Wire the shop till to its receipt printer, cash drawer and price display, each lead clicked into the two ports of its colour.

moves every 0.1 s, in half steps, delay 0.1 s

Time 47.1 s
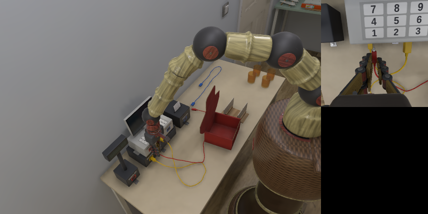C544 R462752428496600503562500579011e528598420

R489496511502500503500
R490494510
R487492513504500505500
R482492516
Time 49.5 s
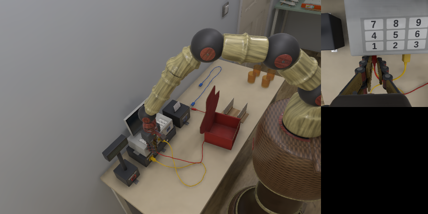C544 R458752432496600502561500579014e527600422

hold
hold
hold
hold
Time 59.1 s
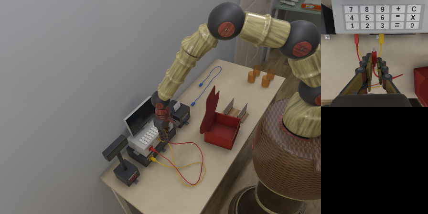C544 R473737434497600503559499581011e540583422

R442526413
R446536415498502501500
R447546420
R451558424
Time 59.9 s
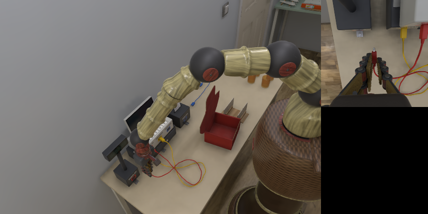C544 R451757400497600504562499579011e523608403

R457558478
R463536498
R477518513
R488502514
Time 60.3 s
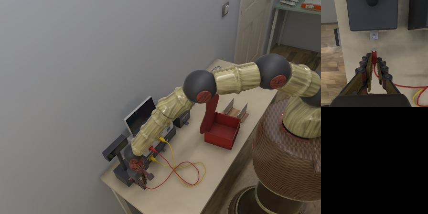C544 R442770393497600503562499579011e518624399

hold
hold
hold
hold
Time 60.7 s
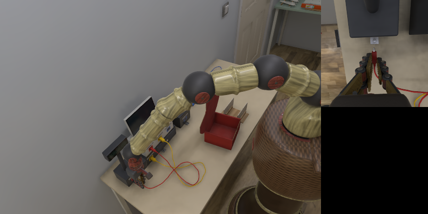C544 R440770394496600503562500579011e517625400

hold
R502496503
R504496505
hold
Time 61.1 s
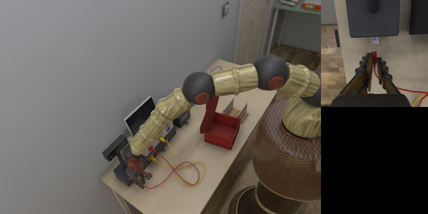C544 R440771394496600503562500579011e517625400

hold
hold
R495494509
R485494517
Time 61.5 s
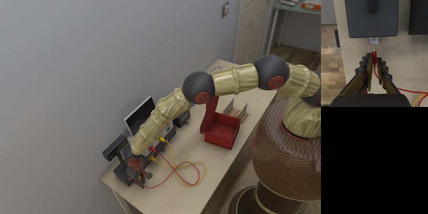C544 R440771395496600503562500579011e517625400

R480494520499500498500
R482498519
R487496516501500502500
R490494510
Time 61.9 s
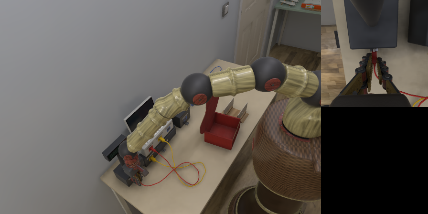C544 R435771399497600502562500579011e516628403

R492494509502500503500
R489492511501500504500
R486492514502500506500
R482490516
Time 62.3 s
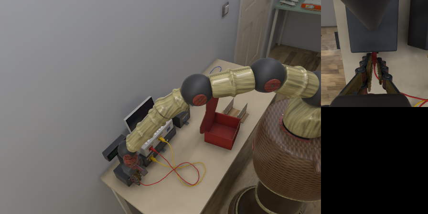C544 R434771399496600503561500579011e515629403

R479490519504500505500
R478490520
R478488520503500508500
R479488519
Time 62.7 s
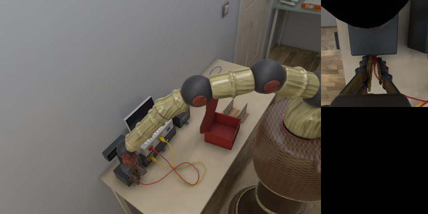C544 R433771400496600503561500579011e515631404

hold
hold
R486490514504502505500
R493492508501502504500
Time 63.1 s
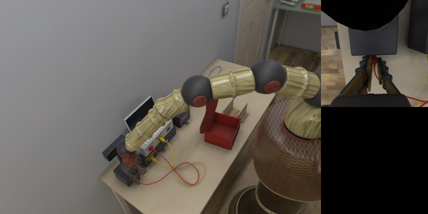C544 R433770400496600503560500580011e515631404

R500494503500502503500
R503496500
R506496501500502500500
hold
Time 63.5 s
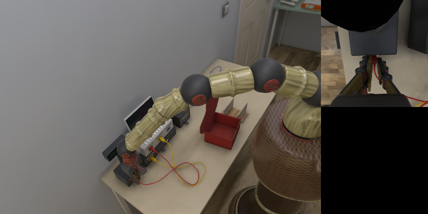C544 R433770400496600502561501579011e515630404

hold
R504496502500502500530
hold
hold
hold
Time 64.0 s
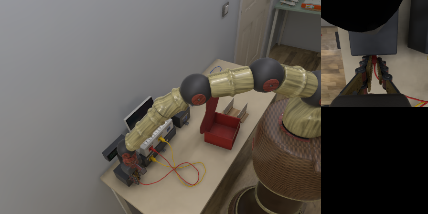C544 R433770400496600502561501579011e515630404

hold
hold
hold
hold
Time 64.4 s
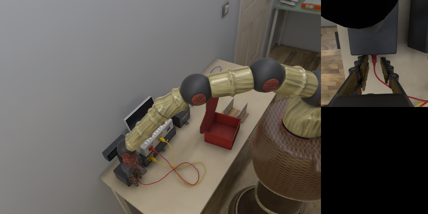C544 R434771400496600502561500579034e515630404

R503492500
R506478498
R513460497
R529434508500496500500
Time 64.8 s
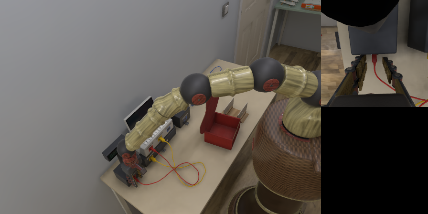C544 R434769400496600502561500579041e516628404

R549418523500492500500
R560416544500488500500
R570428562500486497500
R571436571500484497500
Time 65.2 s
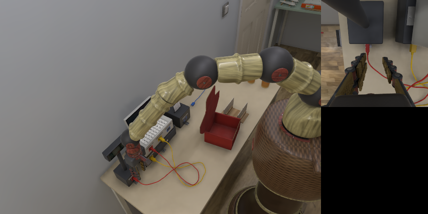C544 R442755404495600502557501582041e521611406

R571438571500484497500
R573438570500484497500
R574438571500484497500
R574436571500484497500
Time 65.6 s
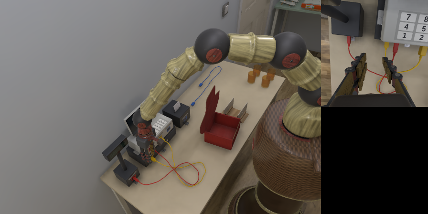C544 R456742418496600502548501588041e531594414

R574436571500484497500
R574438571500484497500
R574440571500484497500
R573440573500484497500
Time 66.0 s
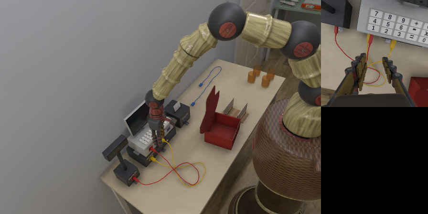C544 R471730433496600501537501593041e542580422

R572442576500484497500
R573450580500476497500
R574460584500466497500
R573472590502456496500
